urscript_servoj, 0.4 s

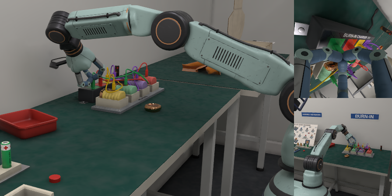R joints -5 49 37 -43 88 102, 657 -113 73, -3 -67 -74, -4 -74 67, 2, tips 0 -10 130, 7 4 134, -8 3 133. Torso joints 87. Base. Camera -85 1070 381, 40 -88 -26, -91 -42 3
servoj([-0.0840, 0.8504, 0.6467, -0.7461, 1.5404, 1.7772])
rq_move(252)
set_thumb([0.000, -0.010, 0.130])
set_index([0.007, 0.004, 0.134])
set_middle([-0.008, 0.003, 0.133])
set_torso([0.087])
set_base([0.000, 0.000, 0.0000])

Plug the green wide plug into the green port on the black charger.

servoj([-0.0825, 0.8466, 0.6309, -0.7436, 1.5563, 1.7610])
rq_move(255)
set_thumb([0.000, -0.009, 0.130])
set_index([-0.006, -0.003, 0.125])
set_middle([0.005, -0.004, 0.125])
set_base([0.000, 0.000, -0.0001])
